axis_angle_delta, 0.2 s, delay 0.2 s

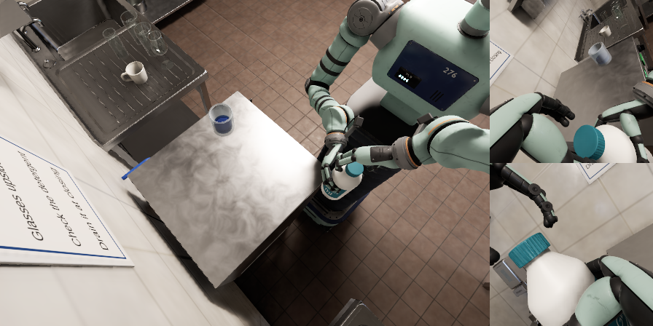R 408 41 1216, 26 96 -12, 97 -26 1, 65, tips 12 -11 102, 19 68 105, 4 66 107. L 405 31 1313, 0 -2 -100, -65 76 -2, 58, tips 13 -5 104, 18 -76 106, 4 -75 105. Camera 738 34 1891, -23 -31 -92, -73 68 -4

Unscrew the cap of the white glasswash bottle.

right position: 0.0 0.0 0.1; rotation: -0.92 0.38 0.08 0.1; gripper: 5.0; thumb: -0.1 0.9 0.2; index: -0.1 -2.3 -0.5; middle: 0.0 -1.5 -0.4
left position: -0.1 0.0 -1.8; rotation: -0.97 0.05 -0.24 0.3; gripper: 4.4; thumb: 0.0 -0.8 0.0; index: 0.0 0.5 0.0; middle: 0.0 0.8 0.0
